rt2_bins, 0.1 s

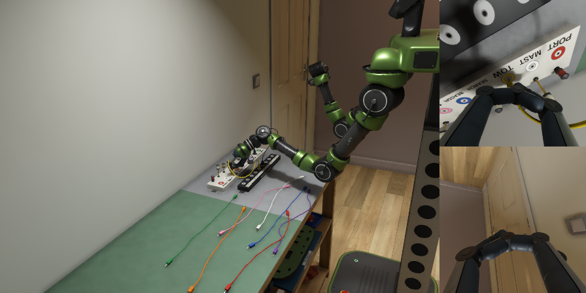R 539 -508 1142, 57 -63 -53, 78 62 9, 0, tips 0 -17 145, 12 -21 97, -12 20 147. L 728 178 859, 49 7 -87, 44 84 31, 0, tips 0 9 146, 12 21 98, -12 -11 144. Base. Camera -52 1500 1624, 50 -78 -39, -85 -52 -7

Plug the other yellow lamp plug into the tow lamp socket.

0 128 128 128 128 128 128 255 128 128 128 128 128 128 128 128 128 128 128 126 128 128 128 255 128 128 128 128 128 128 128 128 128 128 128 128
